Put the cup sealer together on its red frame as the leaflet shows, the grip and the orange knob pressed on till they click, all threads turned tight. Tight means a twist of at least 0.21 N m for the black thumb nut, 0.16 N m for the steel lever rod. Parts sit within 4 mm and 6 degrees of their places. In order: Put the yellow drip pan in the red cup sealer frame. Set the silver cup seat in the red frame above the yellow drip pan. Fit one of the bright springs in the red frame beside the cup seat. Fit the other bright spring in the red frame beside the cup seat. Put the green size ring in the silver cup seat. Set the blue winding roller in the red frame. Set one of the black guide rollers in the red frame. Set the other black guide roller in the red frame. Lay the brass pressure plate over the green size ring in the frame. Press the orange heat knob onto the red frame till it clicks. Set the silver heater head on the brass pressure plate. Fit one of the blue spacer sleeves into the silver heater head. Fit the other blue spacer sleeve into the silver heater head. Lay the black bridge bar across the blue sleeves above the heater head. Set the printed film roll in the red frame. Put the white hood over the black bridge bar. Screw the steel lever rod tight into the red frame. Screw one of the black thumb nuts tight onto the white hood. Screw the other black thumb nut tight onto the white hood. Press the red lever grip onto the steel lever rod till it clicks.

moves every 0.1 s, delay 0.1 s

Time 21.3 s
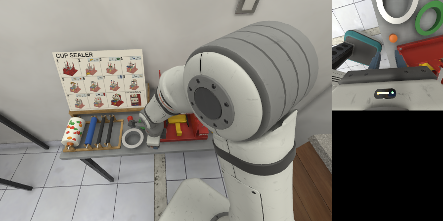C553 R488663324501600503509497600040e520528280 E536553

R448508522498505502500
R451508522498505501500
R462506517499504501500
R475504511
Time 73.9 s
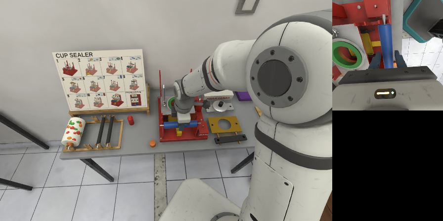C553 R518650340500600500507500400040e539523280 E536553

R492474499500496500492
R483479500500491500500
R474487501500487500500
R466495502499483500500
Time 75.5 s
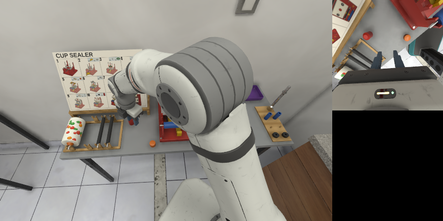C553 R462648342500600500583500444032e513534285 E536553

R458512502500481501500
R459511502500481501500
R458511502500482500500
R458512502500482500500
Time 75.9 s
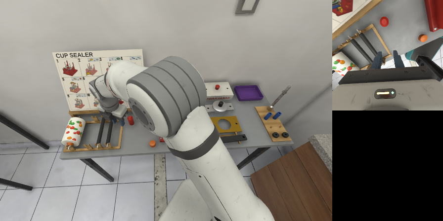C553 R445653343500600500595500468032e502543288 E536553

R458512502500481501500
R458511502500481501500
R460511502501482500500
R468509501501486500500
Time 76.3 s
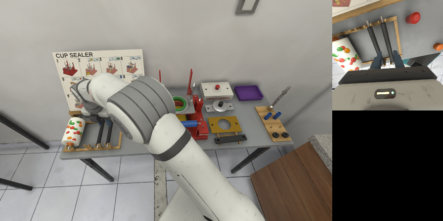C553 R430658344500600500600500491032e491554291 E536553

R478506501500490501500
R489502501500495501500
hold
hold
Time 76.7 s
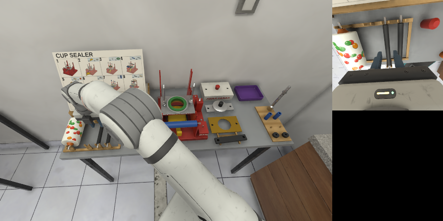C553 R419661344500600500600500507032e486562292 E536553

R501500500
hold
hold
R500508500
R500517500
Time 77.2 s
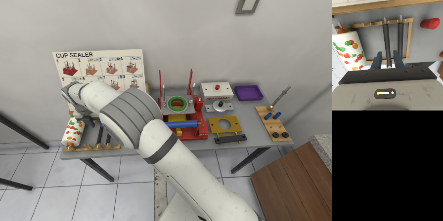C553 R420661344500600500600500507032e486562292 E536553

R500526500
R500527500
R501522500
R500513500
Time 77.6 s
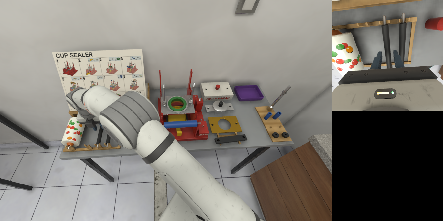C553 R420670344500600500600500507032e484567293 E536553

R500505500
R500502500
hold
R500500500500500500476
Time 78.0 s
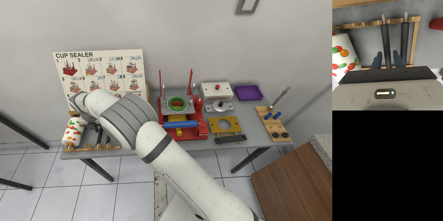C553 R420673344500600500600500507032e483568294 E536553

hold
hold
hold
hold
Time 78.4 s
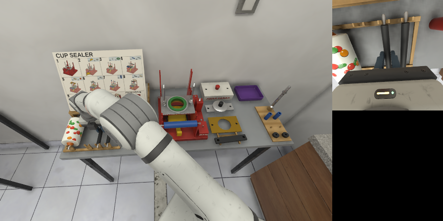C553 R420673344500600500600500507018e483568294 E536553

hold
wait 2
R501491500
R502482501500501500500
R506472504500504500500
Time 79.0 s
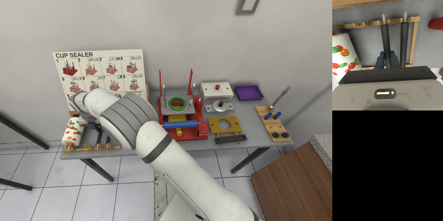C553 R420671344500600500600500507017e483568293 E536553

R512468507500507500500
R523470513500512499500
R532475519499517499500
R539479524499520499500
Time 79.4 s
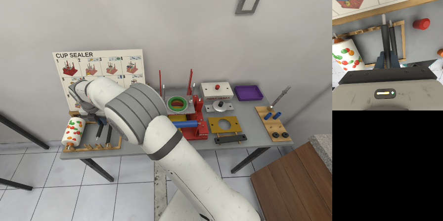C553 R426659348501600500600499494017e488560293 E536553

R542479525500520499500
R543479525500520499500
R543480525499520499500
R543482525499520498500
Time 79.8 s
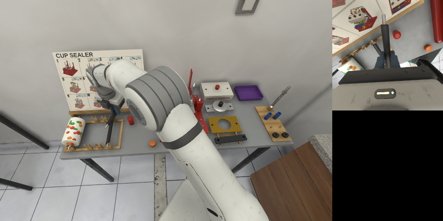C553 R444651359501600499594498465017e498553297 E536553

R542482525500520498500
R541482525500520499500
R542482525499520499500
R543483525499520499500
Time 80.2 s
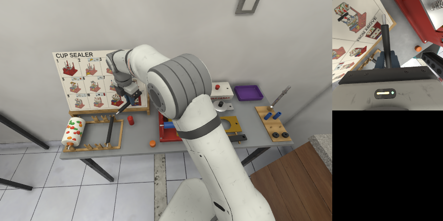C553 R461644370503600498580497439017e508549300 E536553

R543483524499520499500
R543484523499520499500
R544486522499520499500
R545488521499520500500
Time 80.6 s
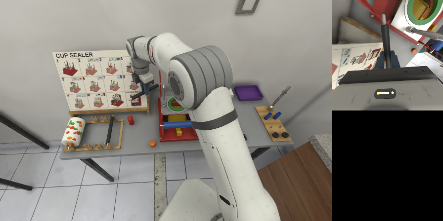C553 R479637380503600495559494419017e517547304 E536553

R546491520500520500500
R546497519501519500500
R546503516501519500500
R545512513503520501500
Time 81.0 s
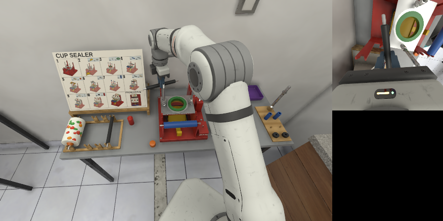C553 R498635388501600495533495406017e527546308 E536553

R541518511504519500500
R531518507504515500500
R521514504503510499500
R511507501
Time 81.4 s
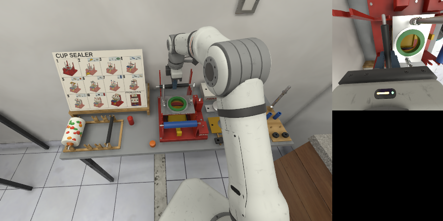C553 R513642392500600499509499400017e534546309 E536553

hold
R500499500500500500500
hold
R500500500
R499504500
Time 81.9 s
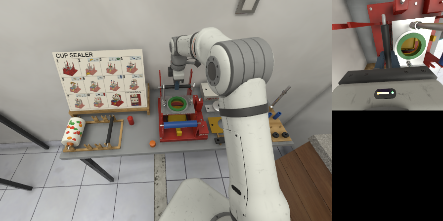C553 R515643392500600500507500400017e535545310 E536553

R499509500
R499511500
R500512500
R500511500
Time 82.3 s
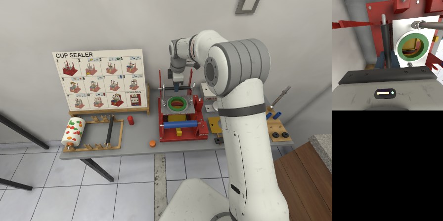C553 R515646392500600500507500400017e535547311 E536553

R500511500
R500510500
R500509500
R500505500
